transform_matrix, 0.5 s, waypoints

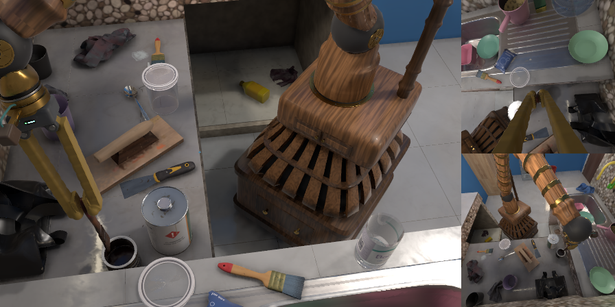R 913 -121 1009, 8 29 -95, 75 -65 -14, 8. Camera 1087 348 1701, -49 -37 -79, -60 80 0
matrix: 0.657 0.750 0.075 0.913 0.705 -0.647 0.291 -0.121 0.267 -0.138 -0.954 1.009; gripper: 0.008

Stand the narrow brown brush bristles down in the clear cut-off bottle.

matrix: 0.633 0.757 0.163 0.854 0.708 -0.651 0.274 -0.048 0.314 -0.058 -0.948 1.073; gripper: 0.000
